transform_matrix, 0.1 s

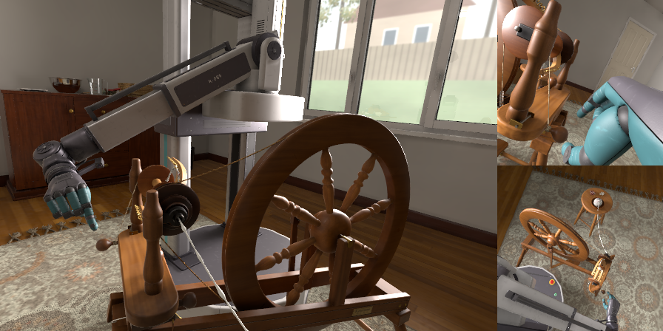R 115 -555 610, 56 16 -81, 81 -29 50, 22, tips 15 19 122, 16 76 123, 6 36 87, -9 32 78, -19 32 71. Camera 717 -724 887, -66 71 -23, 72 69 7
matrix: 0.153 0.815 0.560 0.115 0.943 -0.289 0.163 -0.555 0.295 0.503 -0.813 0.610; gripper: 0.022; thumb: 0.015 0.019 0.122; index: 0.016 0.076 0.123; middle: 0.006 0.036 0.087; ring: -0.009 0.032 0.078; little: -0.019 0.032 0.071

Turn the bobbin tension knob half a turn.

matrix: 0.153 0.815 0.559 0.123 0.943 -0.289 0.163 -0.554 0.295 0.503 -0.813 0.600; gripper: 0.018; thumb: 0.015 0.023 0.121; index: 0.015 0.070 0.123; middle: 0.006 0.036 0.085; ring: -0.009 0.032 0.077; little: -0.018 0.032 0.070
